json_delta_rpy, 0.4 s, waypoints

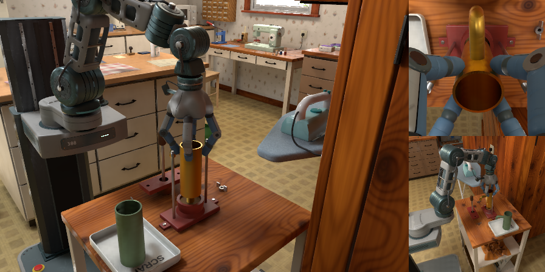R 578 162 201, 0 0 -100, 66 75 0, 50, tips 0 -33 156, 35 0 157, 0 36 157, -34 0 156. Camera 1190 -279 564, -72 57 -40, 62 79 2

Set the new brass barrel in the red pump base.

{"arm": {"position": {"x": -1.9, "y": 0.3, "z": -11.2}, "rotation": {"roll": 0.1, "pitch": 0.0, "yaw": -0.1}, "grip": 0.22, "thumb": {"thumb_x": 0.0, "thumb_y": 26.6, "thumb_z": -12.9}, "index": {"index_x": -42.0, "index_y": 2.0, "index_z": -24.0}, "middle": {"middle_x": 0.0, "middle_y": -42.5, "middle_z": -23.7}, "ring": {"ring_x": 40.0, "ring_y": 2.0, "ring_z": -24.0}}}
